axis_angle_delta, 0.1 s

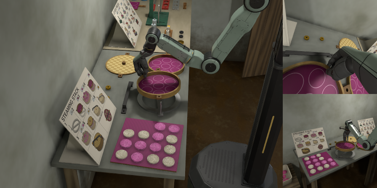R 603 51 120, -29 15 -95, 85 -42 -32, 1, tips 21 52 147, 27 73 149, 6 72 149, -16 65 143. Base. Camera 176 1644 1214, 22 -77 -60, -96 -27 0

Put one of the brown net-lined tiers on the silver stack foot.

position: 0.0 -0.1 -0.6; rotation: 0.12 -0.72 0.69 2.9; gripper: 0.0; thumb: 0.1 2.8 -1.4; index: -0.1 -1.8 -0.7; middle: 0.0 -1.1 -0.5; ring: 0.0 0.0 0.0
base: 0.0 0.0 0.0
